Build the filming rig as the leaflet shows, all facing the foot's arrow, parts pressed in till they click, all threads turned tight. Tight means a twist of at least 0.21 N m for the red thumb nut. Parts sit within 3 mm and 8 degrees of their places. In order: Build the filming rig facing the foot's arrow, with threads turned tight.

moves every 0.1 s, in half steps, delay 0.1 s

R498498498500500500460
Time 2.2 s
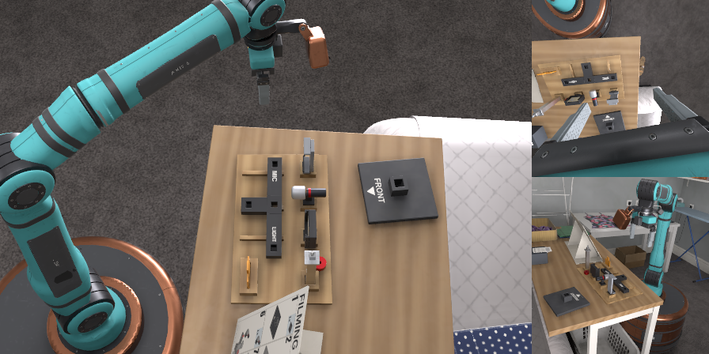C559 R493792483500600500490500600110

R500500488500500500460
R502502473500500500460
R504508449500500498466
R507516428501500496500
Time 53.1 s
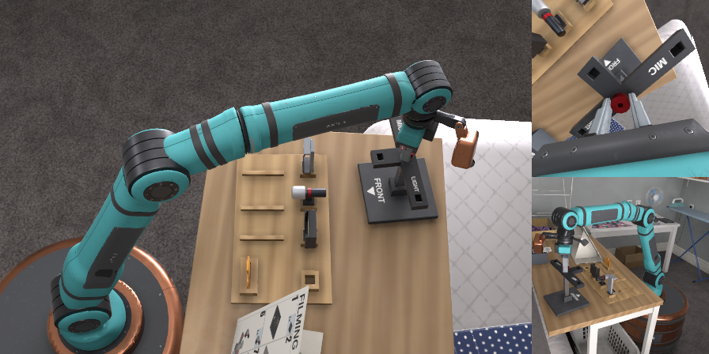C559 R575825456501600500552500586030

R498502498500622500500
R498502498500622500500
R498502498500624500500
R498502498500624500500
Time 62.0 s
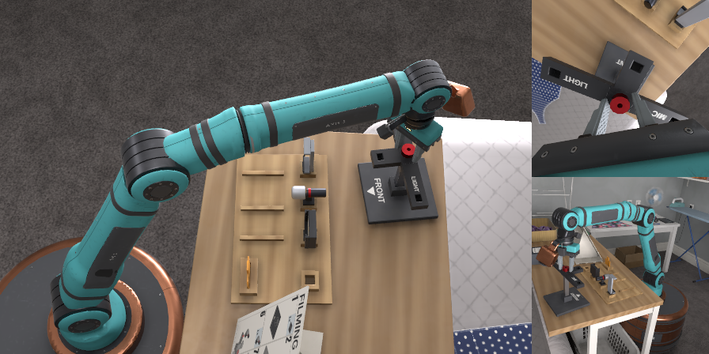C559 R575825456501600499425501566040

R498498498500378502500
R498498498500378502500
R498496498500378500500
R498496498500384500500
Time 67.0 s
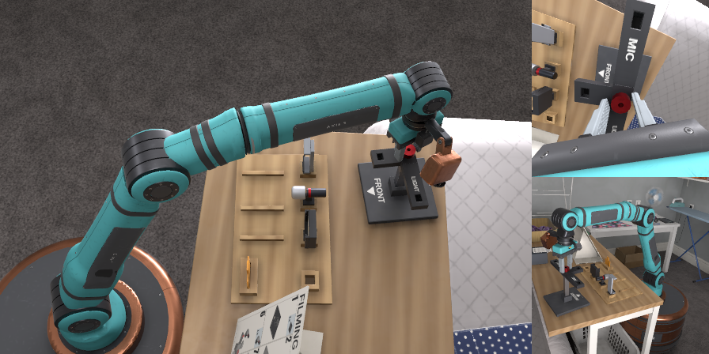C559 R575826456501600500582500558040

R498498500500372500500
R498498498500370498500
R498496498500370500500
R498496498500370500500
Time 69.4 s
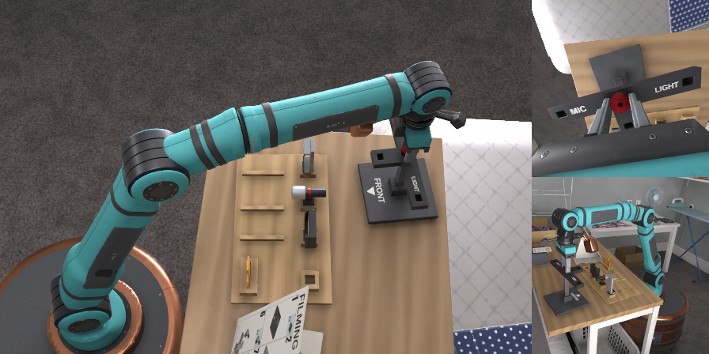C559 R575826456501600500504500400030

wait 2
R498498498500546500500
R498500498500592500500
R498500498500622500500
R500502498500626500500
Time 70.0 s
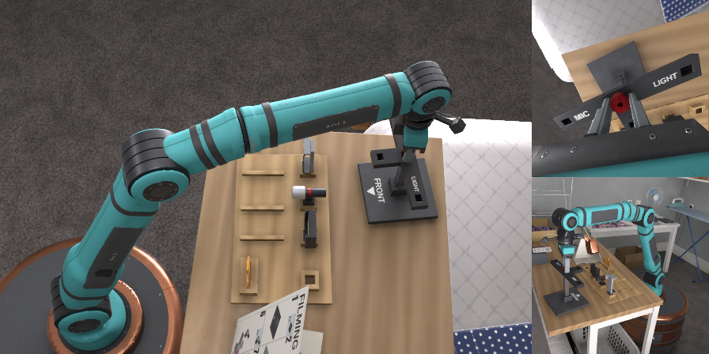C559 R575826456501600500478500402030

R500502498500626500500
R497504496500626498500
R497504496500626498500
R497506496500628498500
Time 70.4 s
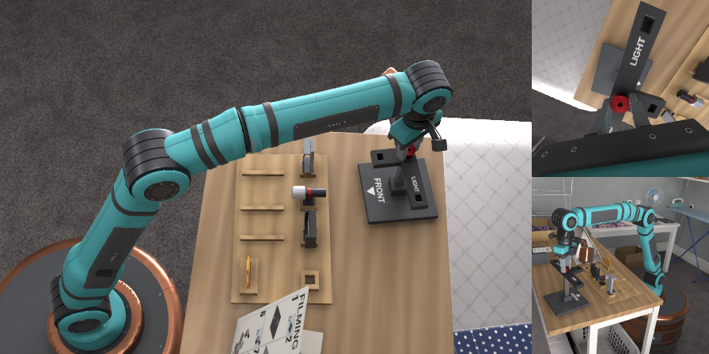C559 R575826456500600500414500449030

R497506496502628500500
R497506496502628498500
R497508496500628498500
R497508496500628498500
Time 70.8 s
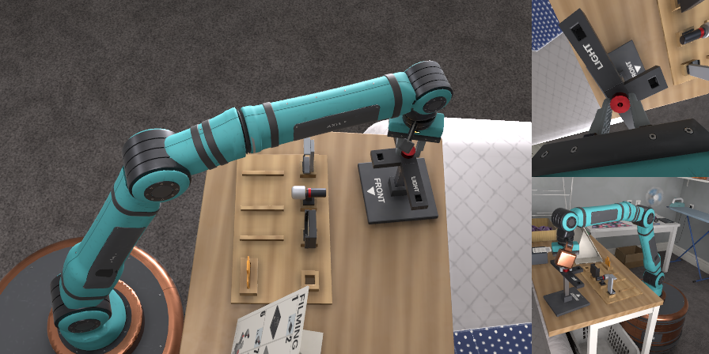C559 R575826456500600500404500528030

R497508496500626500500
R495508497500626500500
R495508497500626500500
R495506497500628500500
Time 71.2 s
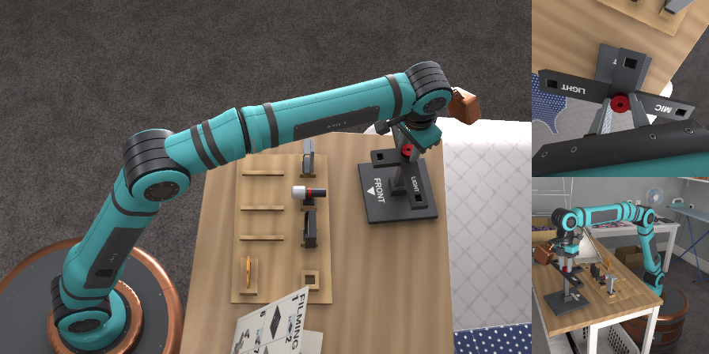C559 R575826456501600500455500589030

R495506497500628500500
R496506499500624500500
R496506499498606500500
R496506499500588500500
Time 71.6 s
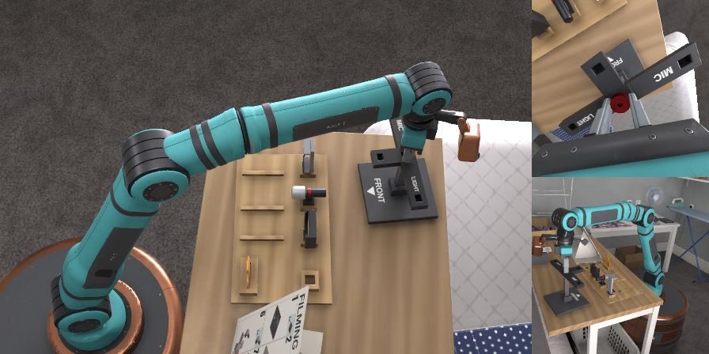C559 R575826456501600500534499594030

R496506499500576502500
R496506499500568502500
R496506499500546502500
hold
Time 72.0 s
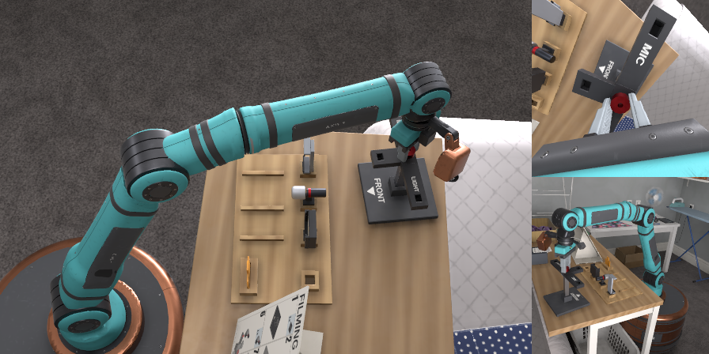C559 R575826456501600500576499565030

hold
hold
R498504498500500502500
R498502498500498502500
R498500498
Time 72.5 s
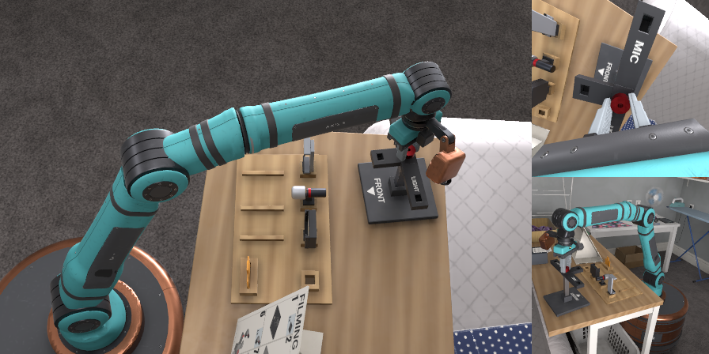C559 R575826456501600500582499558030

R498498498500498500513
hold
hold
hold
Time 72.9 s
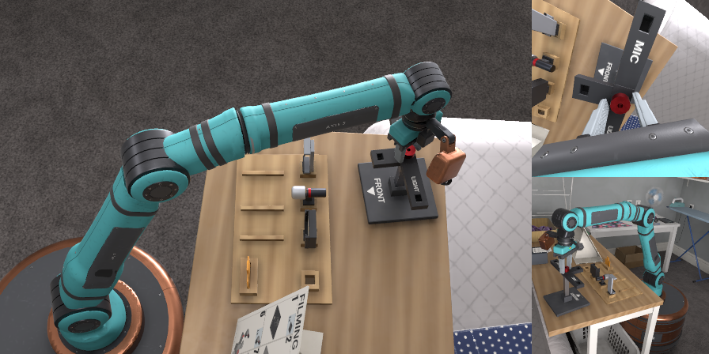C559 R575826456501600500581499558043

R496494499500498500507
R496482499
R496464499
R488442500
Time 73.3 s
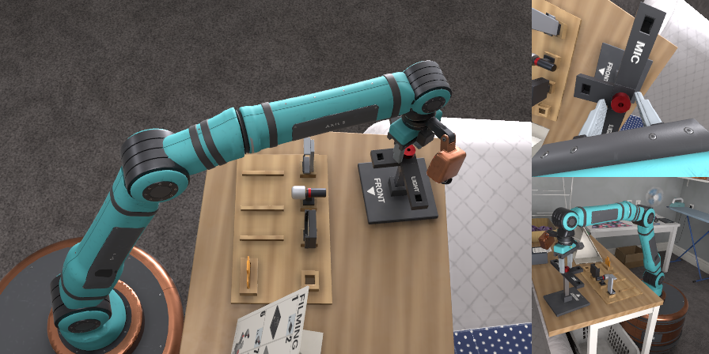C559 R575825456501600500581499559050

R474426502
R443428509497492494500
R417442513494484489500
R405464516489476483500
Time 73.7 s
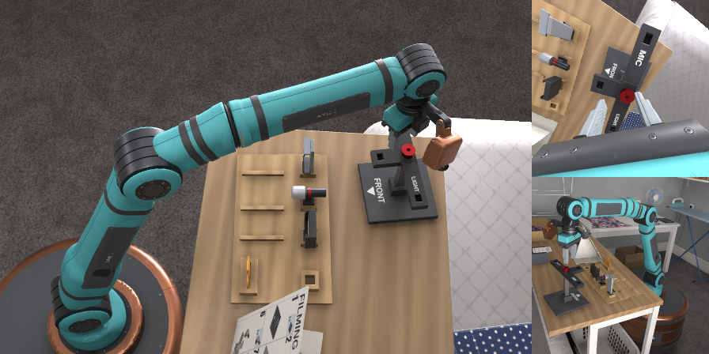C559 R568813457503600499579498561050

R411482516489472479500
R417498515489470479500
R419504512488470477500
R419510512488470477500
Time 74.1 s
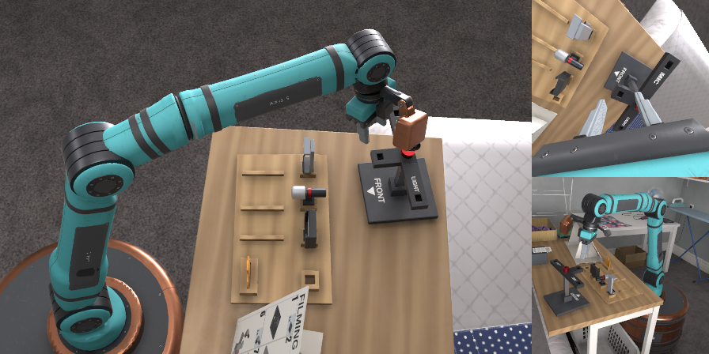C559 R552810460516599494566494575050

R419514514488468477520
R421522514488468477500
R423526514488468477500
R425530515490470477500
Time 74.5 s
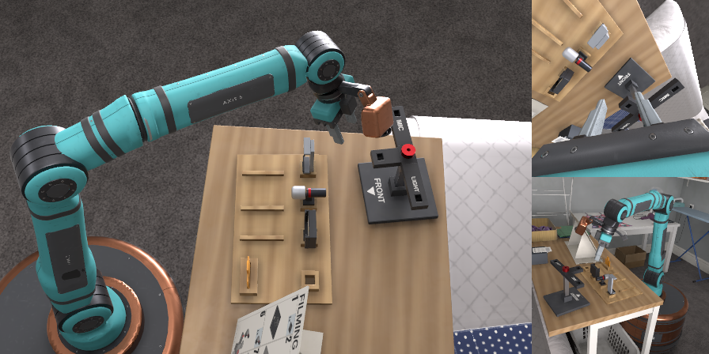C559 R538814463532594491549492587050

R427534515490470477500
R429538515490470477500
R431544514488468477500
R436548516488468477500
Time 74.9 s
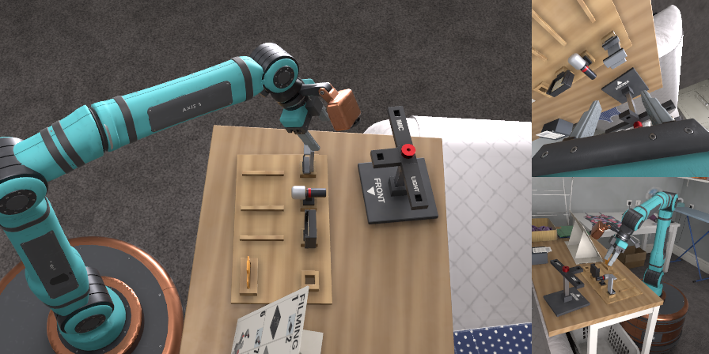C559 R525821466547588492530493595070

R438554516488468477500
R442564517491470479500
R448574516491474481500
R466578513494482487500
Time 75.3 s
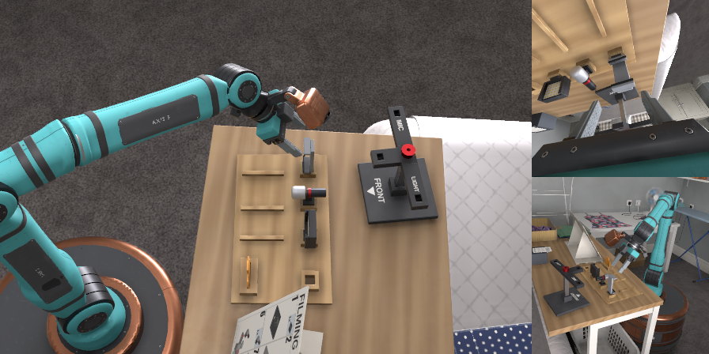C559 R514832470560580496509498600070

R481574509497490492500
R499558504500496498500
R506538501
R506518499
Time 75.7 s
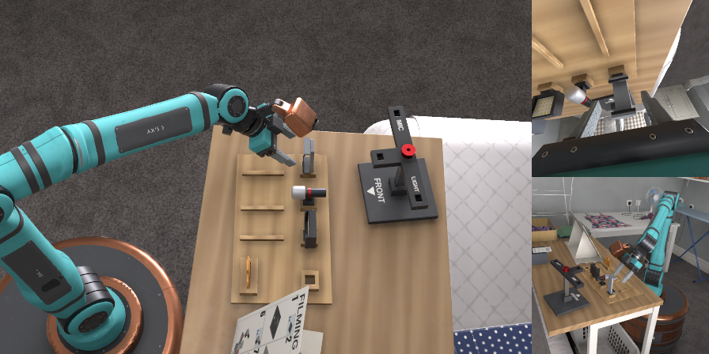C559 R511845472564577498503500600070

hold
hold
hold
R508508499
R518518499
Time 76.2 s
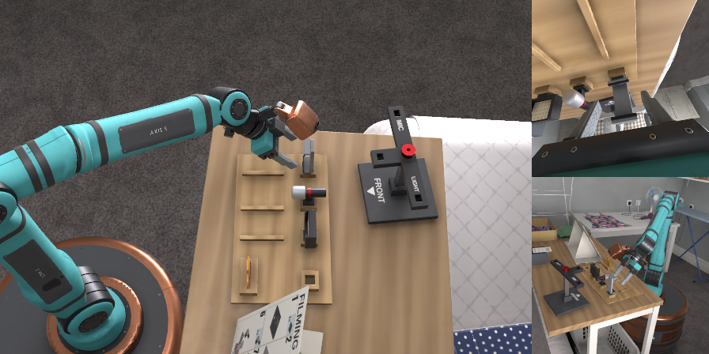C559 R512847472564577498503500600070

R528532498
R534540497
R532538497
R528532498
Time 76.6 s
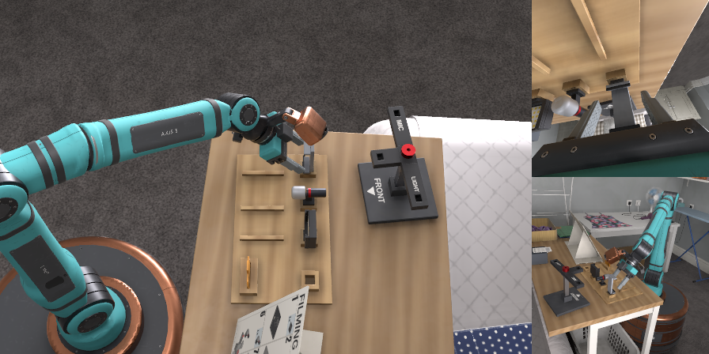C559 R517853471564577498503500600070

R520524499
R514518498
R508510499
hold
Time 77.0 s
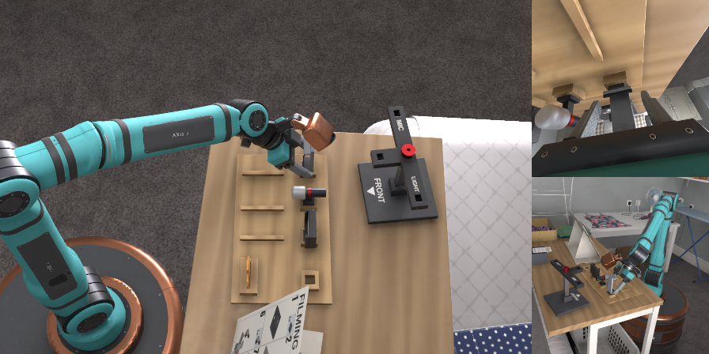C559 R521858471564577498503500600070

hold
R498496498500500500460
R500498498500500500460
R500498498500500500460
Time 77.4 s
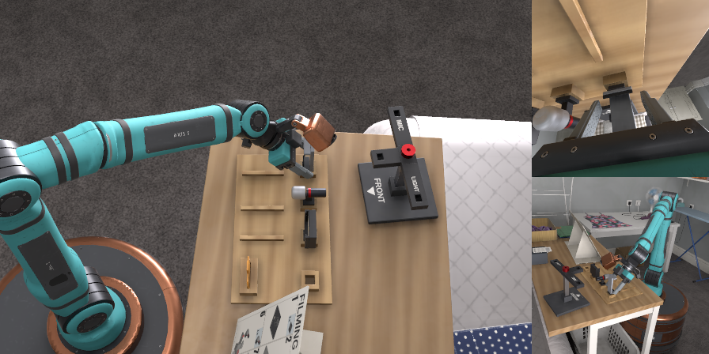C559 R522858471564577498503500600058

R498498498502500500460
R498496498502500500490
R498496498500500500490
R500496498500500500490
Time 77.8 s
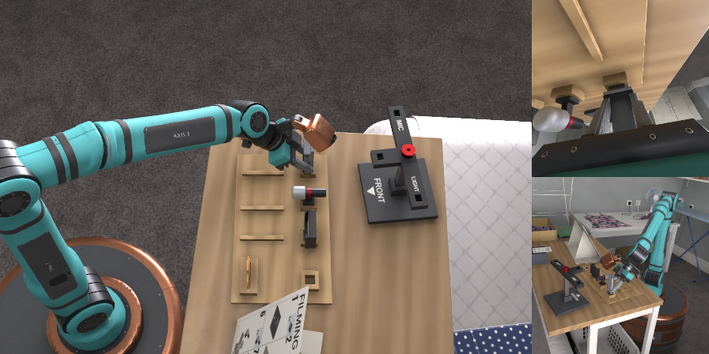C559 R522858471564577499503499600035

R498488500
R498478498
R498466498
R498462498
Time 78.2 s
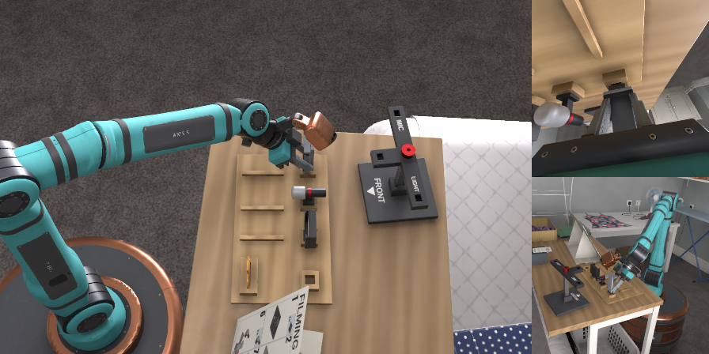C559 R522856471564577498503499600035

R498464498
R498470498
R500480498
hold
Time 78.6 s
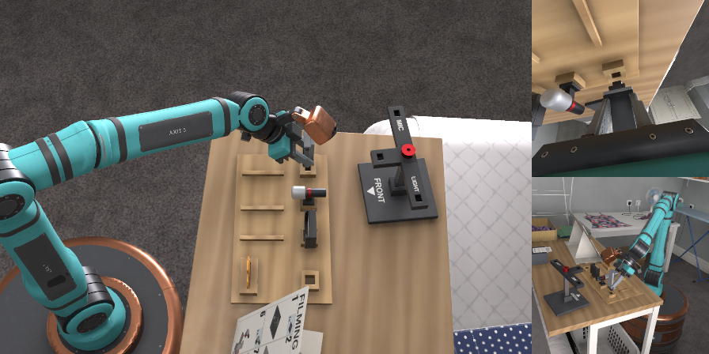C559 R521850471564577499503499600035

hold
hold
R498482498
R500464498
R507438495
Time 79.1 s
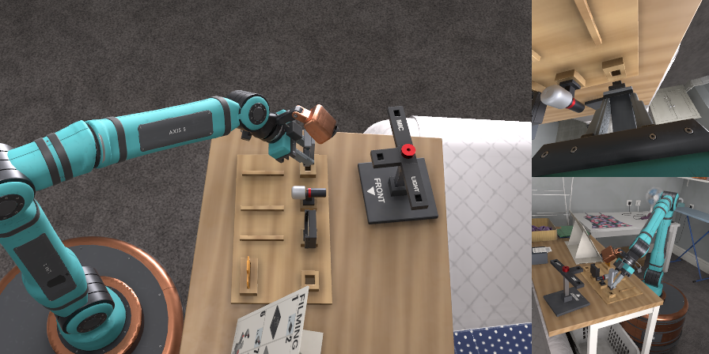C559 R522849471564577498503500600035

R515422492500498500500
R530406485500496500500
R541398480500494500500
R551394476500494498500
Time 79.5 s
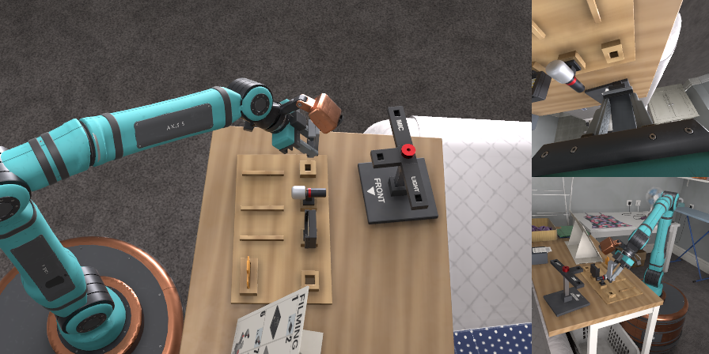C559 R524836470564577499502500600035

R557396473500494498500
R564402470500492498500
R572410467500492500500
R583426463500494500500
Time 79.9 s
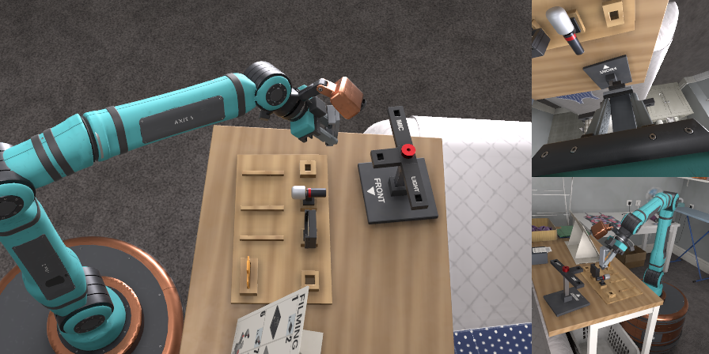C559 R535818465564577502497500600035

R591446460500494498500
R593478460500494498500
R587506462
R563528472
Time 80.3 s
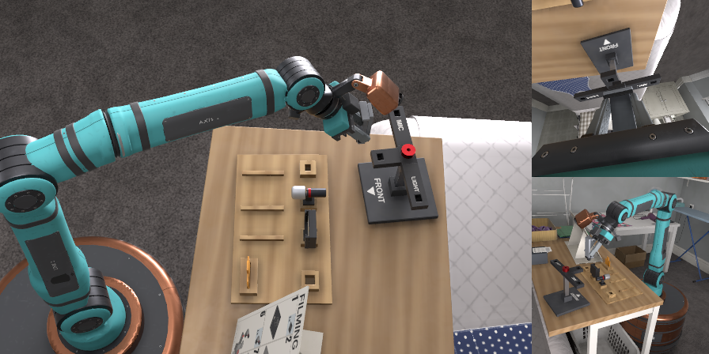C559 R551808458563577505493500600035

R538538482
R513532492
R504526497
hold
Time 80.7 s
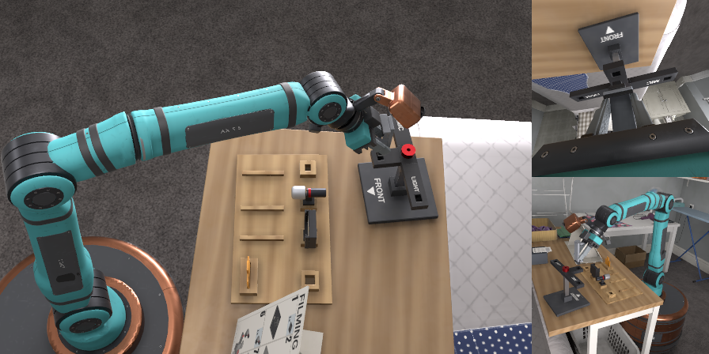C559 R561814454564577505492500600035

R498504498
R498498498
hold
hold
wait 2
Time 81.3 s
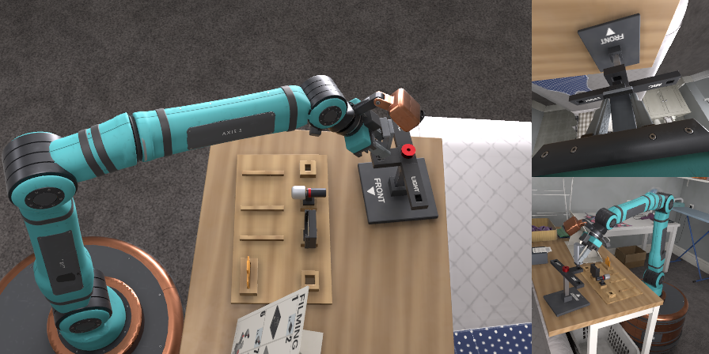C559 R561816454564577505492500600035

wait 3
R498498500
R498500500
R498504500
R498506500
R498508498
R498508498
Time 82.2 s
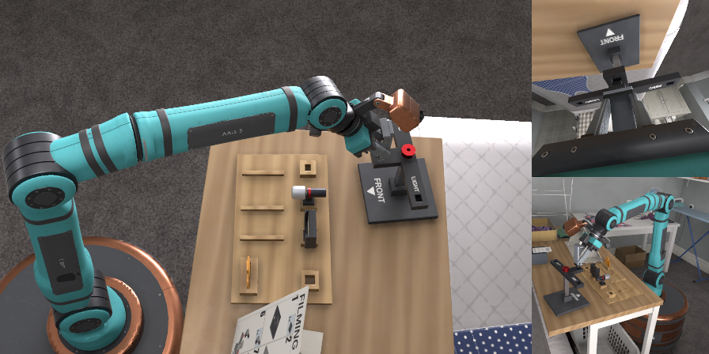C559 R561817455564577505492500600035

R498510498
R498510498
R498510498
R498508498
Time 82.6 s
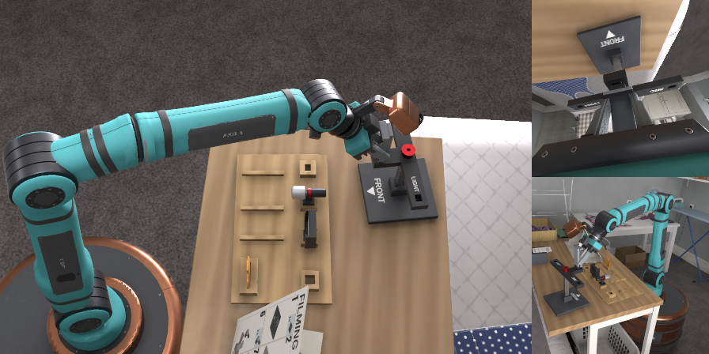C559 R561820455564577505492500600035

R498506500
R498504500
R498502500
hold
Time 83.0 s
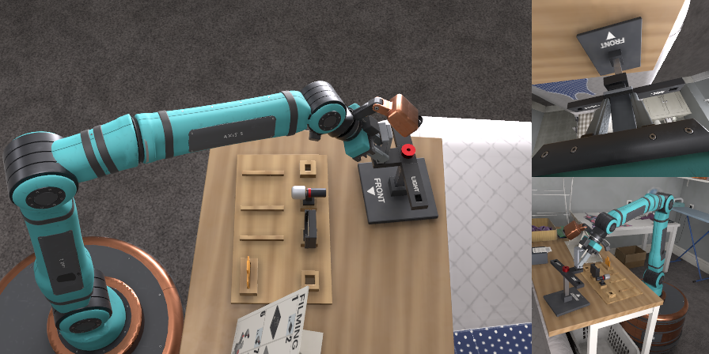C559 R561821455564577505492500600035

hold
R498498498
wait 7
R498498498500500500510
R498498498500500500504
hold
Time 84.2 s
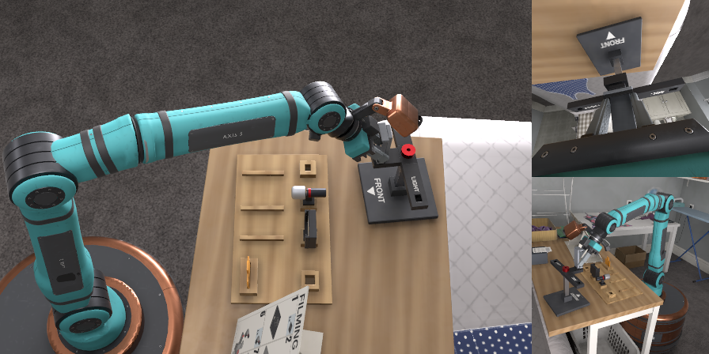C559 R561821455564577505492500600044

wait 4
R498500500
R496502501
R496506501
R498508498
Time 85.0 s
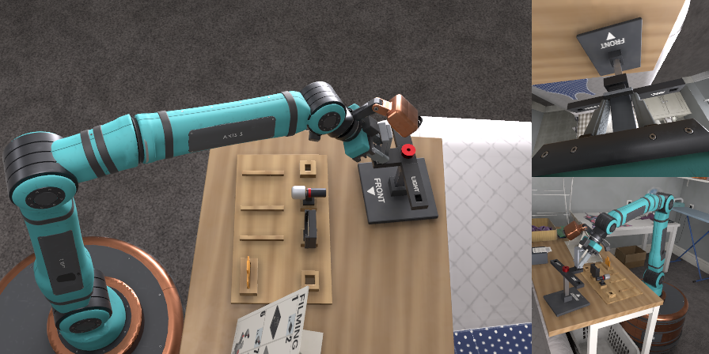C559 R561821455564577505492500600039

R500512498
R500514498
R500516500
R502518500
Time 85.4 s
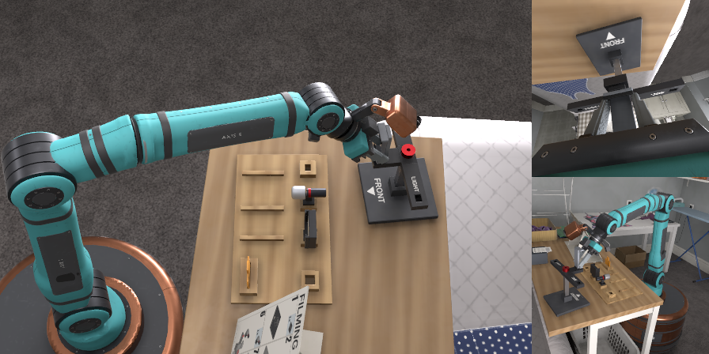C559 R560822455565576505492500600039

R502518500
hold
hold
R500510500
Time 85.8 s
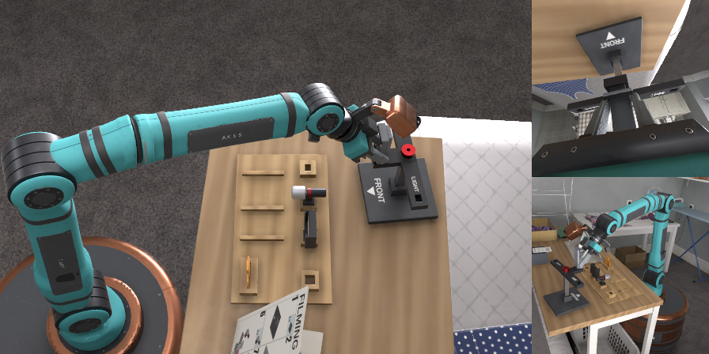C559 R560822455565576505492500600039

R498504498
R498498498
R496490499500498502524
R488480498
R475468498
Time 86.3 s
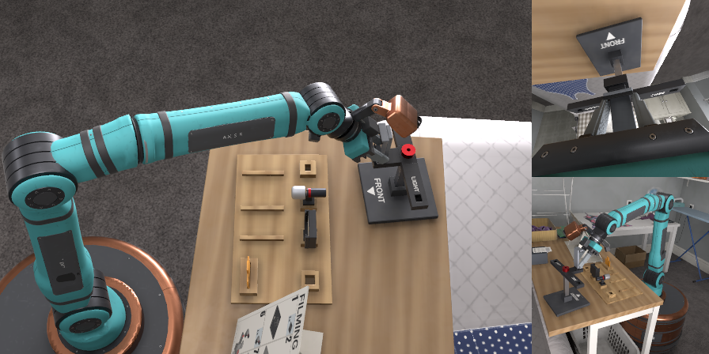C559 R560822455564577505492500600042

R461452496
R446440494
R424444489500502500500
R405462488500504500500
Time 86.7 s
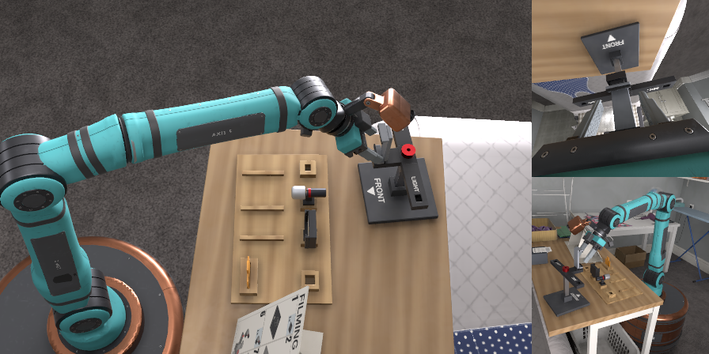C559 R554814454564577506491500600063

R392492484500506500500
R390518484500506500500
R394544484500506500500
R403562484500508500491
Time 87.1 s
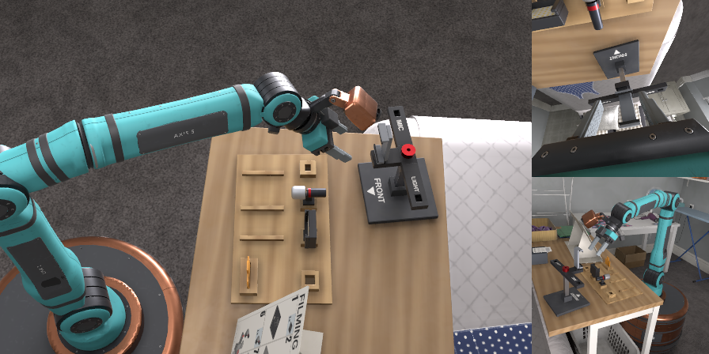C559 R536811452564577504495500600063

R415578485500508500500
R427588487500508500500
R443598486500508500500
R458600488500508500500
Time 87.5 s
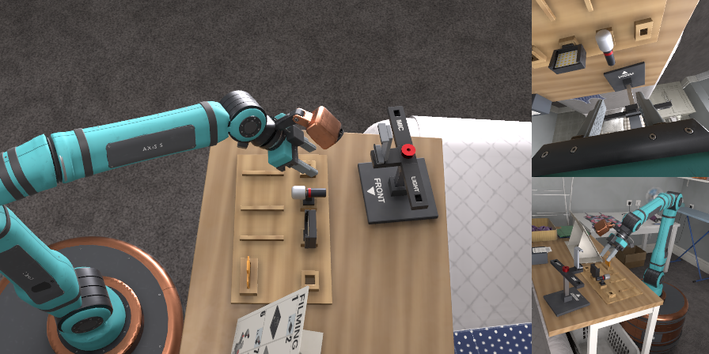C559 R520825449565576501499500600054

R478590491
R497574494
R510552497
R512534498
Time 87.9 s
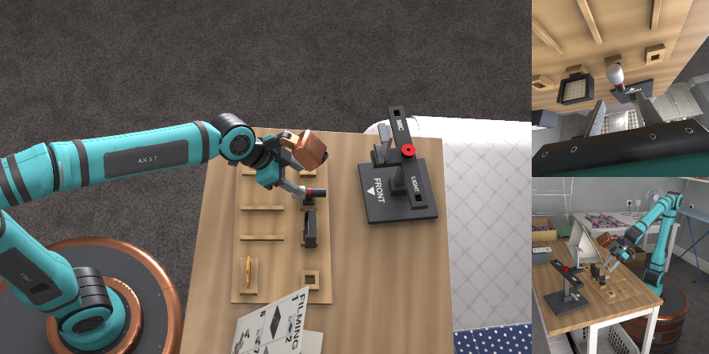C559 R515842448565576498503500600054

R506516499
hold
hold
hold
